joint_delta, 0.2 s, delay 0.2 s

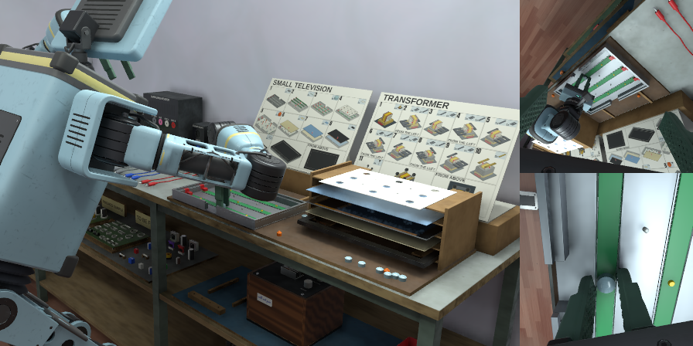R joints 100 38 -74 112 76 -98 145, 470 -156 827, 1 0 -100, 97 26 1, 22. L joints 145 59 -64 120 126 -93 15, 368 191 1173, 17 -45 -88, 86 50 -9, 110. Torso joints 357. Base. Camera -547 -1266 1353, 70 66 -28, 69 -72 3

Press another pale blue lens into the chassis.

R511503492499511504501509 L501499501499501499500500 B500500500
